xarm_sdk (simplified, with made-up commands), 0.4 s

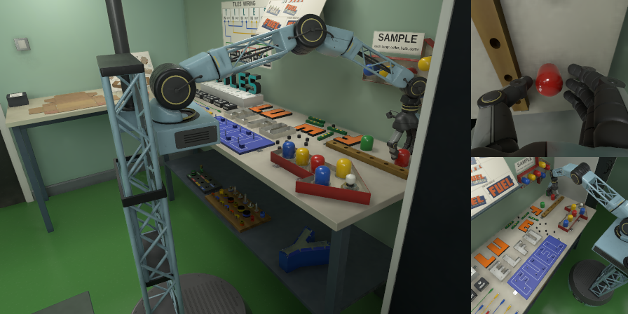R 942 -197 55, 3 0 -100, 100 0 3, 65, tips 0 -45 176, 30 42 178, 0 43 179, -30 43 178. Camera -162 -1074 630, 34 84 -42, 92 -39 -4
arm.set_servo_cartesian([942.2, -197.2, 55.3, 178.1, 0.2, 89.8])
arm.set_gripper_position(361)
arm.move_thumb(0.0, -45.2, 176.1)
arm.move_index(30.3, 42.3, 178.4)
arm.move_middle(0.0, 42.7, 178.5)
arm.move_ring(-30.3, 42.8, 178.3)

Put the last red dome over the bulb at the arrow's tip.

arm.set_servo_cartesian([942.1, -196.7, 54.5, 178.0, 0.2, 89.8])
arm.set_gripper_position(303)
arm.move_thumb(0.0, -40.1, 176.1)
arm.move_index(30.3, 37.2, 178.4)
arm.move_middle(0.0, 36.7, 178.5)
arm.move_ring(-30.3, 37.8, 178.3)
